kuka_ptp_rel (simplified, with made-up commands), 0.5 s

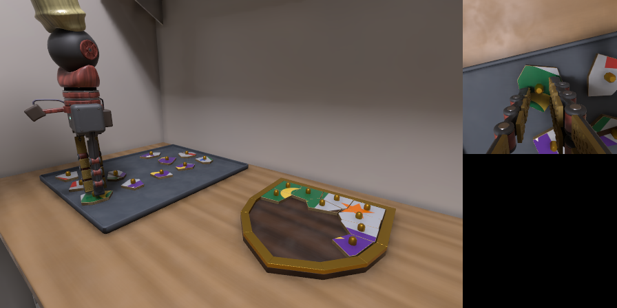R joints -1 16 47 101 -1 15 28, 462 9 41, 0 0 -100, 44 90 0, 24. Torso joints 339. Base. Camera 127 -460 265, 88 37 -29, 39 -92 1

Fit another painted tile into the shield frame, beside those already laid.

PTP_REL {A1 -0.04, A2 0.62, A3 0.20, A4 -0.44, A5 -0.12, A6 -0.25, A7 0.29}
GRIP(0.0)
